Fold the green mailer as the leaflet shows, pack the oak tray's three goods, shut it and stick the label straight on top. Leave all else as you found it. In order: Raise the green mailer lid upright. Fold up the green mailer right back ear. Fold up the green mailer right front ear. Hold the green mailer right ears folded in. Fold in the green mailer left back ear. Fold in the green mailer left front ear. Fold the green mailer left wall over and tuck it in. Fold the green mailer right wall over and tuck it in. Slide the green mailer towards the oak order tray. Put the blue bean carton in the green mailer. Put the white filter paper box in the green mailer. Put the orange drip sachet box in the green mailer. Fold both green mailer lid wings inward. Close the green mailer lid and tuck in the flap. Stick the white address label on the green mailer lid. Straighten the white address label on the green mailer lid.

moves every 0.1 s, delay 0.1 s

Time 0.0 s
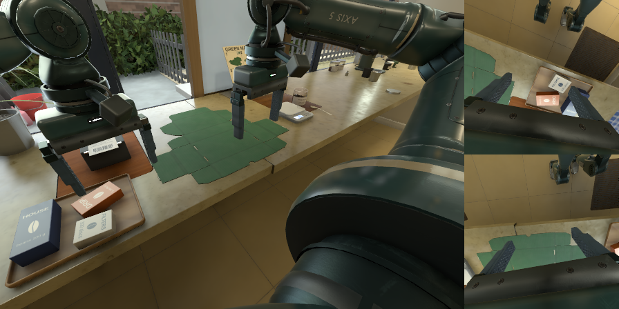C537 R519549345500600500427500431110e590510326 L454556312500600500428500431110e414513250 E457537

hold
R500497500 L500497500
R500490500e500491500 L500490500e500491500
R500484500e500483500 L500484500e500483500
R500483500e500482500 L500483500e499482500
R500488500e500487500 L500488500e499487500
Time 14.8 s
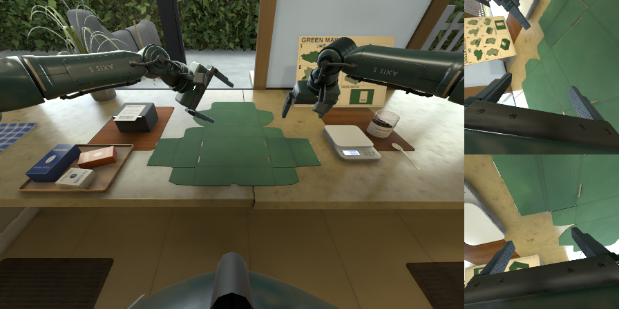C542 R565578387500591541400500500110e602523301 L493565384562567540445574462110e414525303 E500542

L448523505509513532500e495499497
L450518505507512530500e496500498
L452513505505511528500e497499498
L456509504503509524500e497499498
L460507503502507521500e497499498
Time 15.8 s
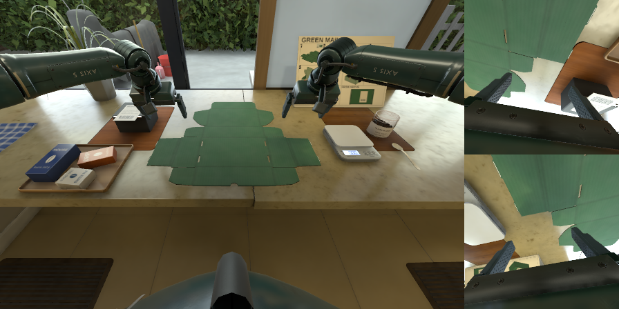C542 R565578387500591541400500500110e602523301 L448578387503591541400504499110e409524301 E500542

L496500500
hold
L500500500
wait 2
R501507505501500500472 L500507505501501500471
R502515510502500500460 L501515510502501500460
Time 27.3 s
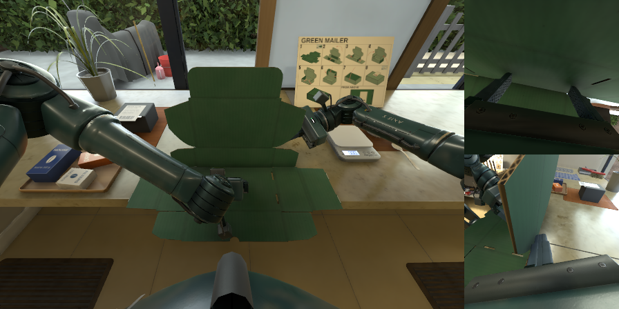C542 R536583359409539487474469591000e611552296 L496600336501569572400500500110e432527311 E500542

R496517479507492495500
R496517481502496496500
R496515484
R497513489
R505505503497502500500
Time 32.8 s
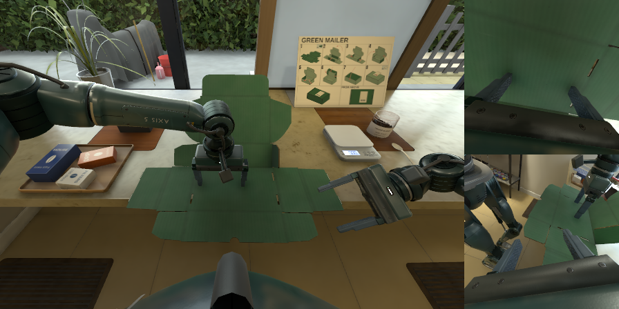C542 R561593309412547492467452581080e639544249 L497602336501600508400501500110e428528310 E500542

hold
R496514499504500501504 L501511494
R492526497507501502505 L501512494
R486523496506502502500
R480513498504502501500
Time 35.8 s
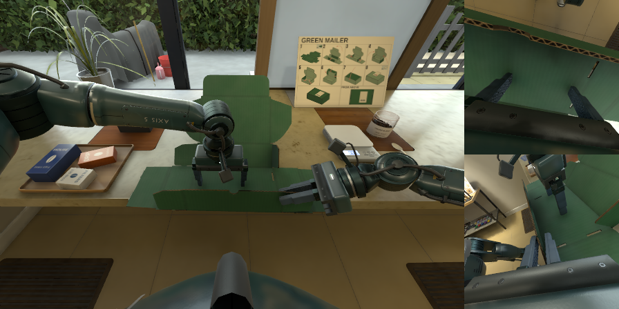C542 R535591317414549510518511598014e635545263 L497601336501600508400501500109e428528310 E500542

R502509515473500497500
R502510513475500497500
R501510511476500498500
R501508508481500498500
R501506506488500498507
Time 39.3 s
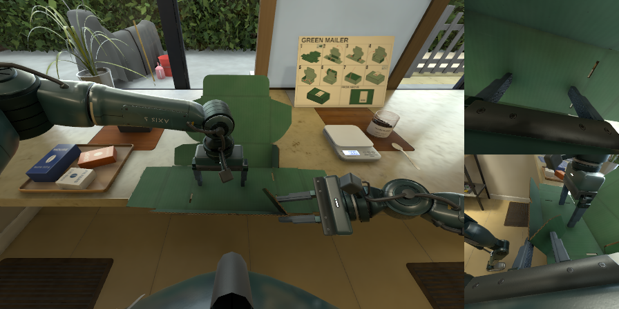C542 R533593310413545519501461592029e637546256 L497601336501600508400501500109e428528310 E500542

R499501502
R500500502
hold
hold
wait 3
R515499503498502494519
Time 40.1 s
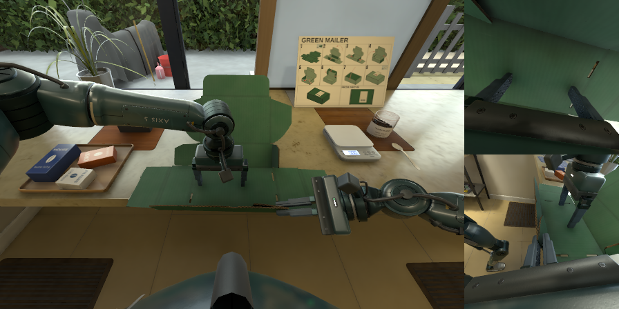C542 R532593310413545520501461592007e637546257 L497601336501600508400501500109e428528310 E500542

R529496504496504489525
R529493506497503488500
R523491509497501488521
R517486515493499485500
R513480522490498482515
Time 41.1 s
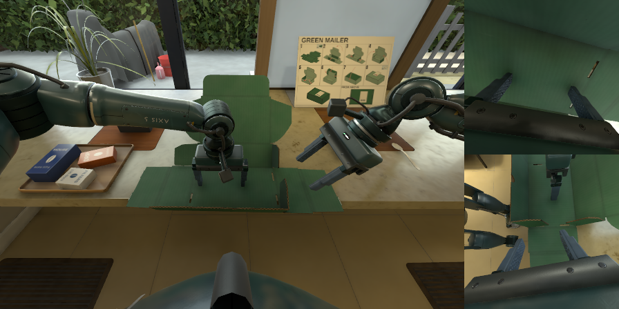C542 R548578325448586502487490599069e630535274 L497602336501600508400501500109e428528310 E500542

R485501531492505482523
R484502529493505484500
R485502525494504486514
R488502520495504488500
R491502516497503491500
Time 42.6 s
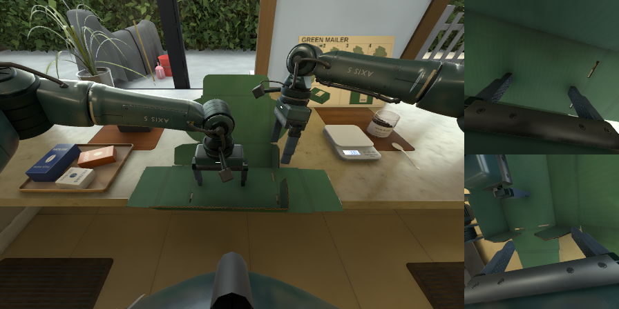C542 R538582347487597478499522598110e597528305 L497601336501600508400501500109e428528310 E500542

R501500478
R501503477
R501506478499500500500
R501508480500500500500
R501510482502501500500
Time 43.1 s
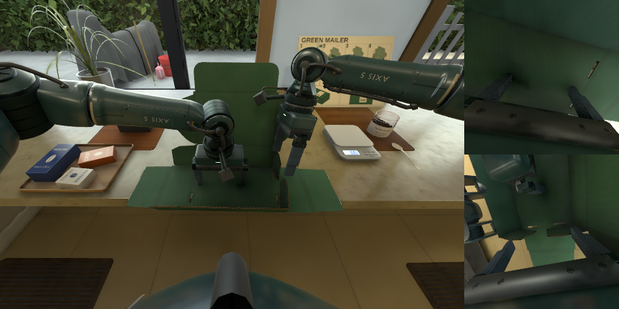C542 R537581336486596477498523597110e603528302 L497601336501600508400501500109e428528310 E500542

R501510485505501500489
R502511491508502499500e512496491
R501513496510502499472
R501511502507502500500
R501515507505501500468
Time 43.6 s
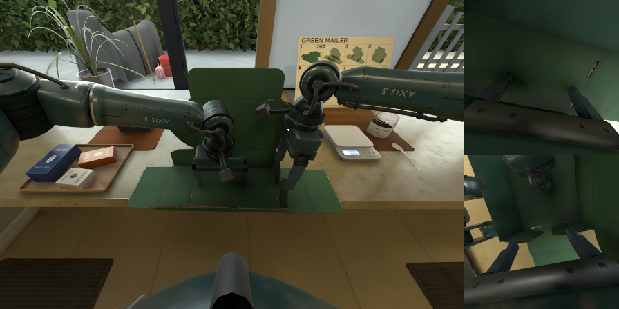C542 R537584330486599492500508600090e609526297 L497602336501600508400501500109e428528310 E500542

R501516509504500499500
R501516508504500499493
R501513506
hold
R501514503499500499500
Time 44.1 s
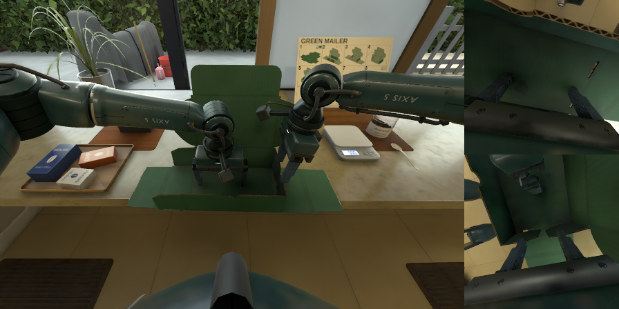C542 R537585334486599501502500600060e610527297 L497602336501600509400501500109e428528311 E500542

hold
hold
R501514502498500500489 L493499495497499498477
L483488494496497495460
R501515502 L473482498495492487460
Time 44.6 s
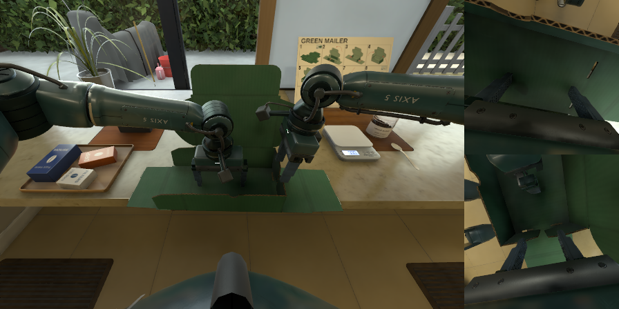C542 R537585334485599502502498600060e610527297 L496601335501600507400501500110e426528310 E500542

L467484497492489479460
L463488497490486476460
L461491500489484476460e443517459
L461494504487482477460e454516459
L461497507485480478460
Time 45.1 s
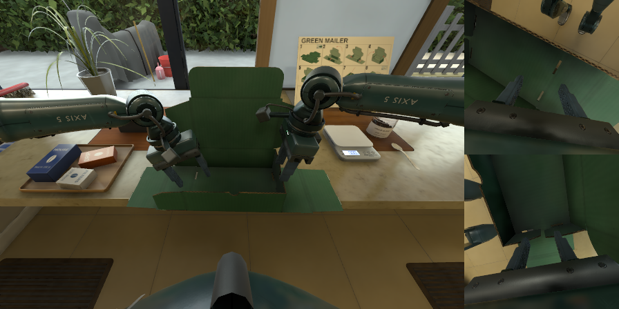C542 R537586333485599501501499600048e610527297 L477593333537593498410536476064e396533293 E500542

L462500510484480479460
L463501512483480481460
L467502513483481483500
L472502516484481484472
L483503523483482488500
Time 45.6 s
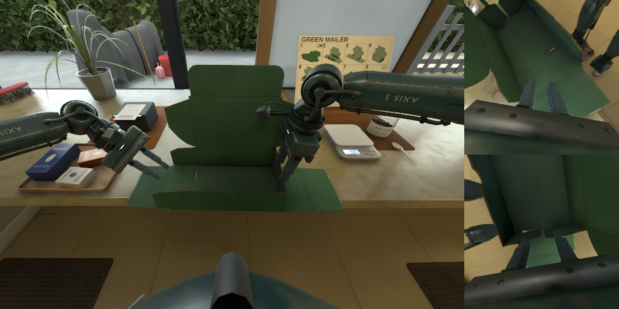C542 R537585333485599501501499600048e610527297 L456591337572570495445551434019e381542276 E500542

L493504531481483491500
L502505539479483493500e519505527
L507507541478483494500e524505531
L512507534482484495500
L516506521487486495500
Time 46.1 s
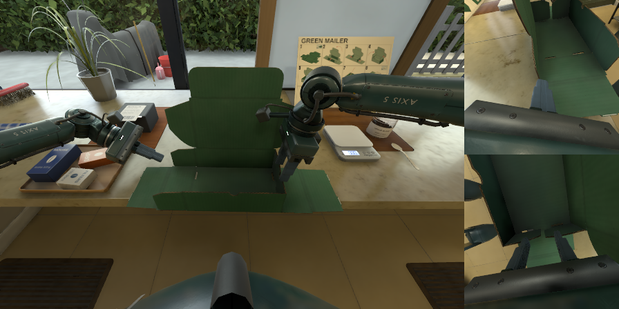C542 R537586333485599501502499600048e610527297 L452593355584554499482528406000e388547285 E500542

L526504507493486494500
L532503496496486494500
L523503484498491496500
L511502476500497499500
L513503473
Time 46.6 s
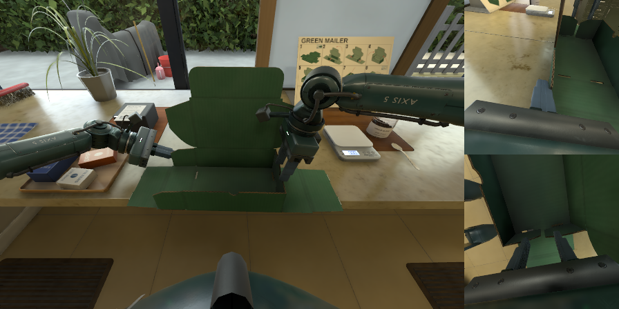C542 R537586334486599501502499600048e610527297 L464595356588545513507515401000e387550283 E500542

L517505474
L521505478
L523505484e500496501
L526504491
L527503497
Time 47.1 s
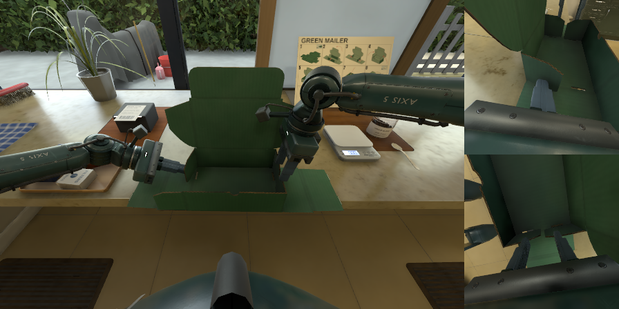C542 R537586334485599501501499600047e610527297 L473596343588545514508515401000e384549278 E500542

L525503503
L523503507
L519503510
L515503512
L511502513
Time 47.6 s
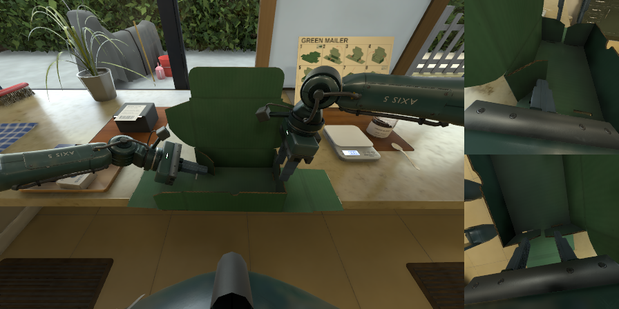C542 R537586334485599501501499600048e610527297 L486597345588545513507515401000e389550286 E500542

L508502512
L505501507
hold
L501501502
hold
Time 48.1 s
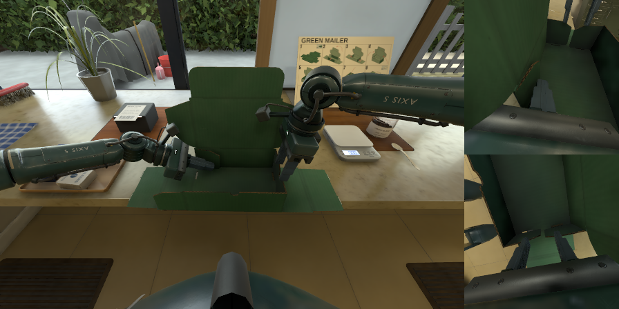C542 R537586334485599501501499600048e610527297 L490597349588545513507515401000e393550289 E500542

hold
hold
L500502502
L500503503
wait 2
L484496491
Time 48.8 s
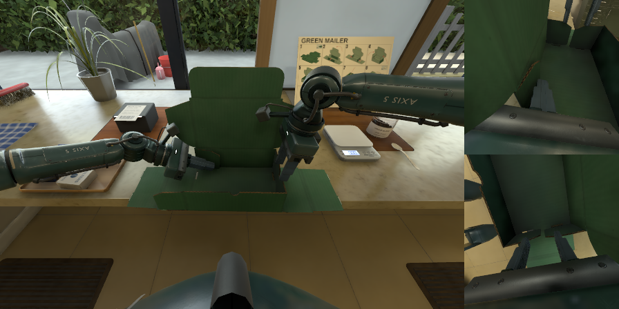C542 R537586334485599501502499600048e610527297 L490598349588545513507515401000e393551290 E500542

L469489480
L460486478499501500500
L459489480498503501500
L458494480496506502500e482490473
L458498478494508502500e486491477
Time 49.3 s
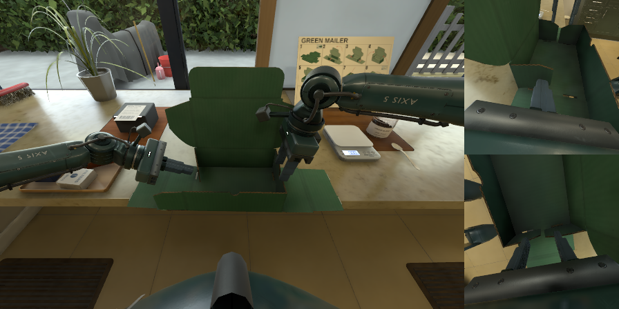C542 R537586334485599501501499600048e610527297 L474592339588546511505514401000e382547276 E500542

L459500476493510502500e489493480
L461502474493510502500
L471503472495509501500
L481504468496509501500
L491505466496508500500
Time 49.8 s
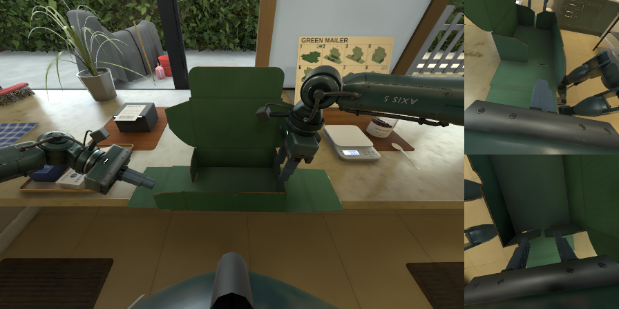C542 R537586334485599501502499600048e610527297 L453592324587549492489504401000e376543264 E500542

L498506465497507500500
L506505474498505500500
L515504488499504500500
L527504502499502500500
L534503512
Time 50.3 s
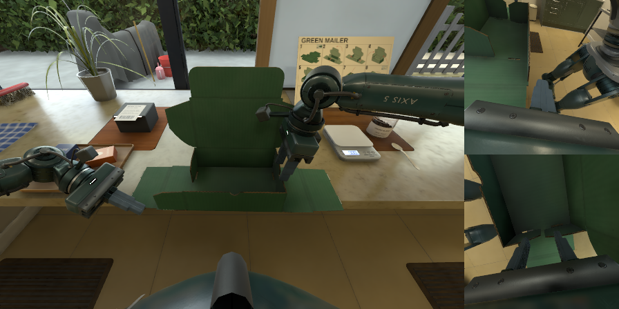C542 R537586334485599501502499600048e610527297 L454594309585548480477500403000e374544258 E500542

L525503520e512502529
L514503527
L512503528
L517504527
L520505522
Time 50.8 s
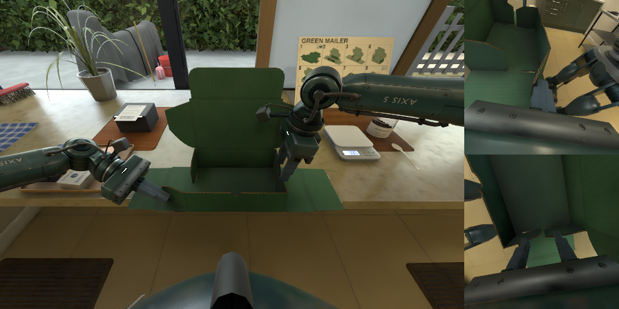C542 R537586334486599501502499600048e610527297 L466595320585548479477499403000e380546272 E500542

L523504517
L526503511
L527503505
L524503499e508501510
L521503495e506498508
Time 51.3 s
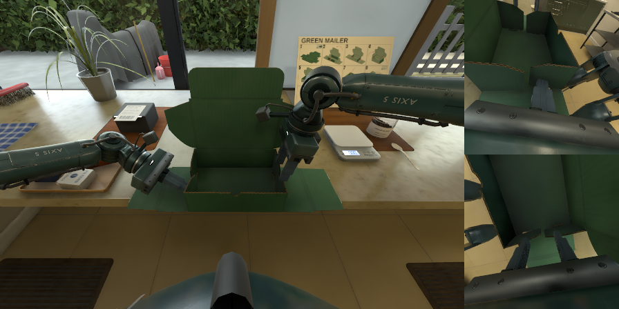C542 R537586334485599501502499600048e610527297 L478597327585548480477499403000e387548283 E500542

L518503492
L515502491
L511502491
L508502491
L505501495
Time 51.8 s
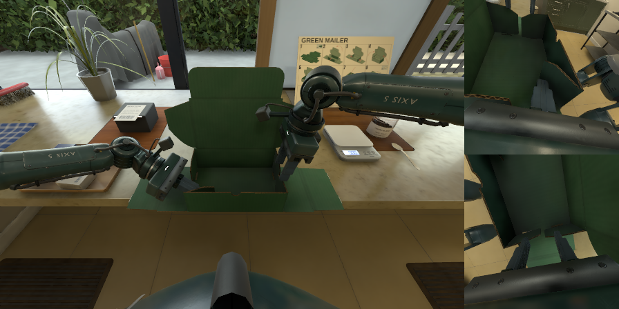C542 R537586334485599501502499600048e610527297 L488597322585548480477500403000e389548285 E500542

L502501499
hold
hold
L485494513
L469487524
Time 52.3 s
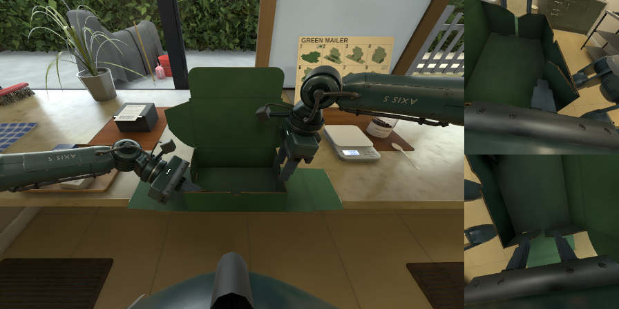C542 R537586334485599501502499600048e610527297 L488597321585548480477499403000e389548285 E500542

L460485524504501501500
L459487516509503502500
L458488508518506505500
L459490501525508508500e482485473
L459492497529510508500e481487467
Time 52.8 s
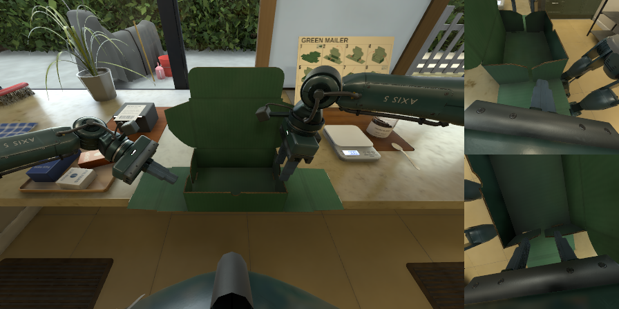C542 R537586334485599501502499600048e610527297 L466589329581557486471518406000e383544277 E500542

L459495494529511508500e482492464
L458499490528513508500e484495462
L459503487526515508500
L462505486523516508500
L466506486520515507500
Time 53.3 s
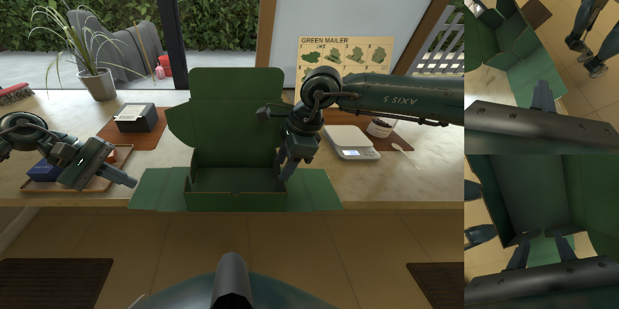C542 R537586334485599501502499600048e610527297 L442588323569572503445555437000e373540257 E500542

L471506488517513506500
L478505490513510504500
L488502496507505502500
L497501500502502501500
hold
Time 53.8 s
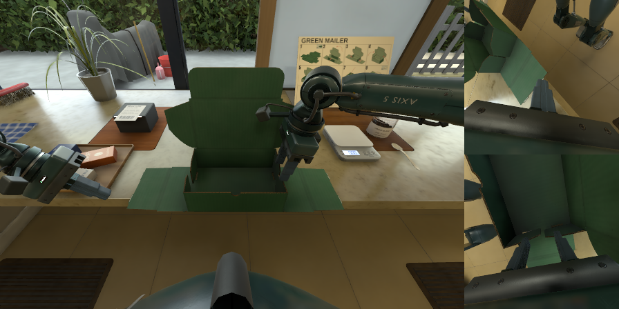C542 R537586334485599501502499600048e610527297 L430590317564576510431562463000e371540242 E500542

hold
L501516503500497498500
L501531504500494496500
L503534504501494495500
L507529505501495495500
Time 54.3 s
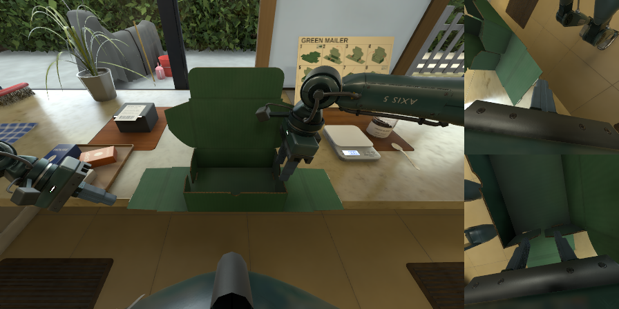C542 R537586334485599501502499600048e610527297 L431598318566574513435565460000e371540242 E500542

L515521505501497495500
L523513504501498495500
L523502503500499495500
L520491502499500495500
L516478502498500496500
